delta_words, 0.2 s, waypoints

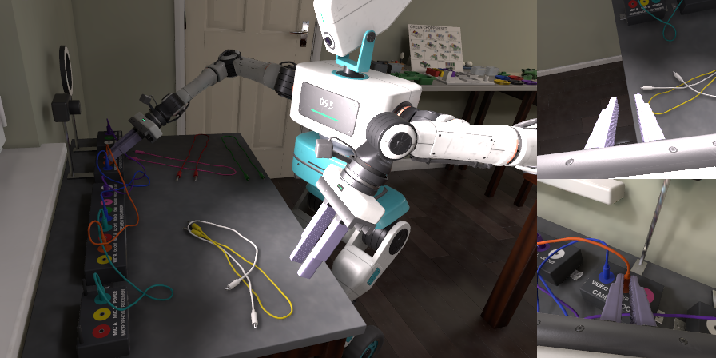R -449 583 1152, -66 54 -52, -62 -1 78, 11. L 101 448 538, -41 90 -12, -27 0 96, 30. Base. Camera 1370, 4 47 88, 100 -9 0

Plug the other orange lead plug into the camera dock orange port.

R right 1 down 20 away 3 tipaway 1 cw 1 tipright 2 close 11 L left 2 down 1 tipaway 0 B500500500
